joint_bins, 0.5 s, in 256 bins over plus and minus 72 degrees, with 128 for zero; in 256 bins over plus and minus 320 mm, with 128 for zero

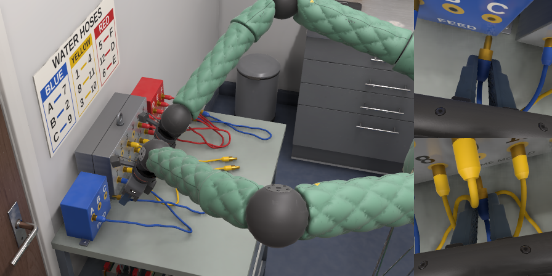R joints 107 14 -124 85 79 -54 82, 944 35 63, 48 -2 -88, -5 -100 0, 14. L joints 109 37 -124 93 -103 49 -120, 954 218 79, 49 -3 -87, -5 -100 0, 14. Torso joints 629. Base. Camera 501 1300 1238, 15 -76 -63, -98 -20 1

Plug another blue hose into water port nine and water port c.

127 127 128 122 131 129 123 0 126 125 129 122 131 127 124 1 128 128 128 128
